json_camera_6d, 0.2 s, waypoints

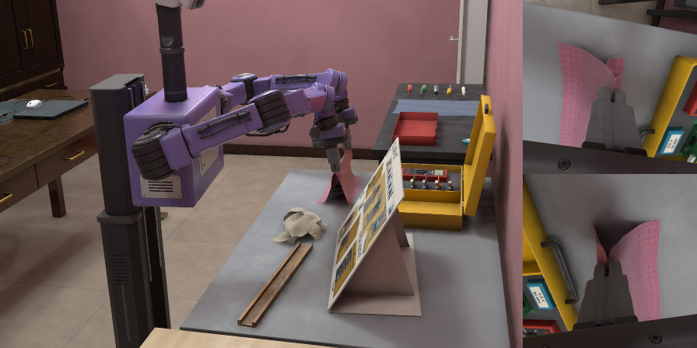R 217 -21 2038, 24 93 26, -93 15 33, 2. L 274 -89 2235, 24 94 26, 93 -14 -33, 2. Base. Camera 756, -4 -95 -32
{"right": {"position": [0.217, -0.021, 2.038], "rotation": [-0.271, 0.326, -0.906, -0.932, 0.145, 0.331], "gripper": 0.002}, "left": {"position": [0.274, -0.089, 2.235], "rotation": [0.269, -0.320, 0.909, 0.934, -0.144, -0.327], "gripper": 0.002}, "base": [0.000, 0.000, 0.000]}

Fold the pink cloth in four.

{"right": {"position": [0.235, -0.045, 2.013], "rotation": [-0.272, 0.318, -0.908, -0.897, 0.258, 0.359], "gripper": 0.002}, "left": {"position": [0.293, -0.114, 2.210], "rotation": [0.269, -0.320, 0.908, 0.898, -0.257, -0.357], "gripper": 0.000}, "base": [0.000, 0.000, 0.000]}
